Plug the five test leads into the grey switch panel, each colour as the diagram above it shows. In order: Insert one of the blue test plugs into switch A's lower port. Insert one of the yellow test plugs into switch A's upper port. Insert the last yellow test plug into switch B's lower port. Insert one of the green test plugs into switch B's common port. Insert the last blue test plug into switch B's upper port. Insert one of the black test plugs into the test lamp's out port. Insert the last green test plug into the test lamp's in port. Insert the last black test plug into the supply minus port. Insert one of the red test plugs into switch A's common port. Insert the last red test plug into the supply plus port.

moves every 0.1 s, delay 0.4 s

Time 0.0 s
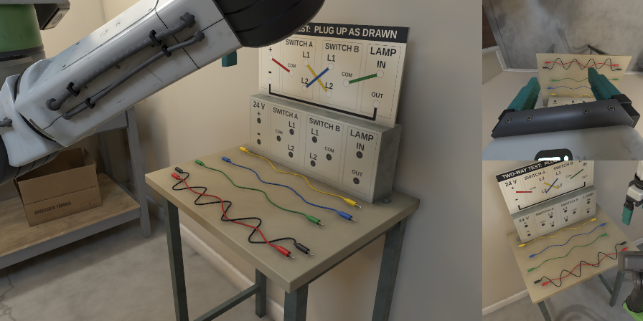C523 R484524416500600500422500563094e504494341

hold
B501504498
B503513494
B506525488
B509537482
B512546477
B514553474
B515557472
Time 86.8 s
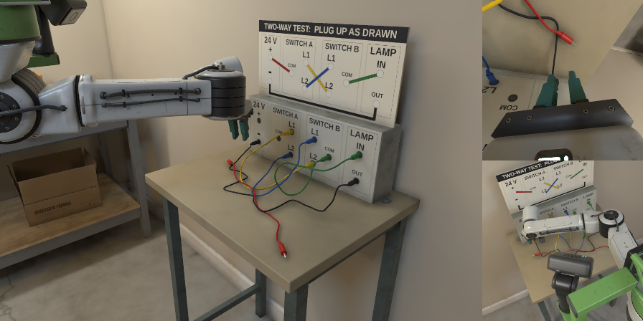C523 R496603537511596525409500540025e489543436

R497513497496480500500
R500512500497485500500e497503508
R502509501499490500500e498501507
R502504501500495500500
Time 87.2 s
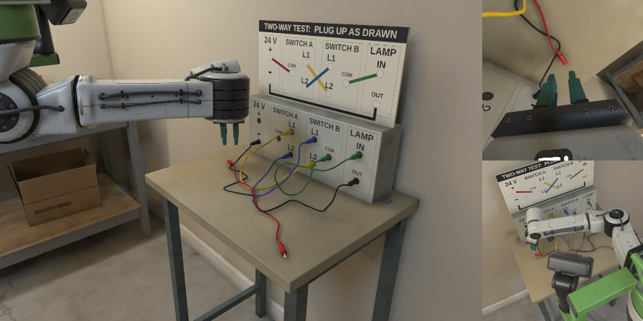C523 R489605531501597522400500503025e491543432

hold
R500500500500500499500
hold
hold
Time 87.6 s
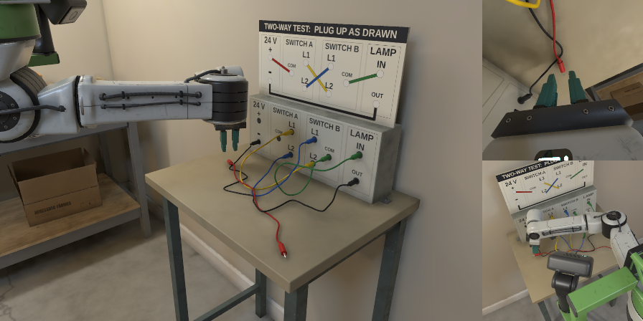C523 R488610530495598517403500475025e490544434

hold
hold
R500503501500499501493
R499508502501498501500
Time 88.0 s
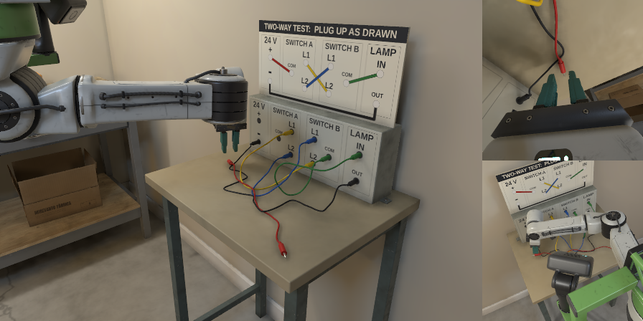C523 R488611530496598517404500473025e490544434

R499515503502498501500
R499519503503497501500
R499518502
R500514500502498500500
R501509497
R502504495
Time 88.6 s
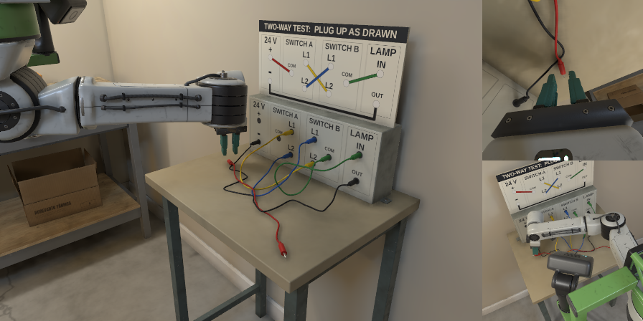C523 R487615531494598518404499471025e489547434

R501501496
hold
hold
hold
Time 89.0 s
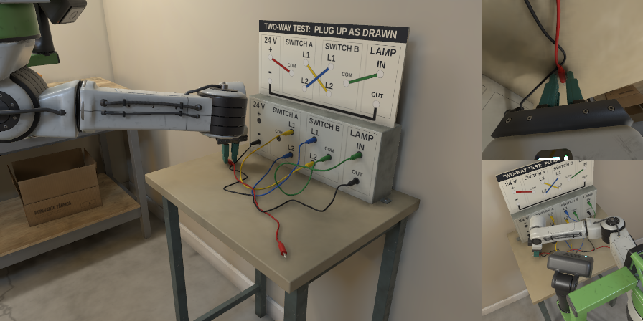C523 R488621531493598521405500468018e489552433

hold
hold
R500500498
R500500497
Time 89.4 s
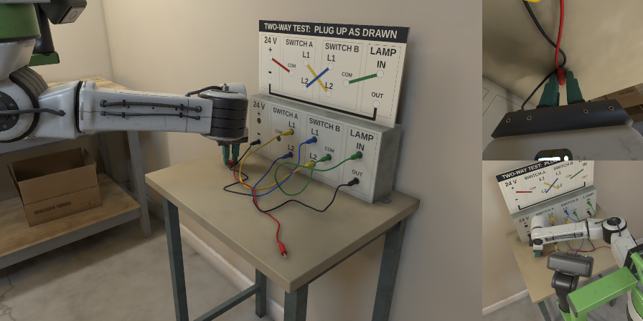C523 R488621530493598521405500468018e489552432

R501500497
R501499497e502495498
R501499497e501497499
Re500500499
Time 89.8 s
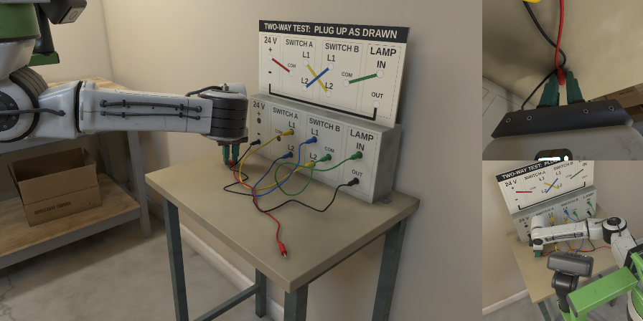C523 R488621530493598521405500468018e489552432

hold
hold
hold
hold
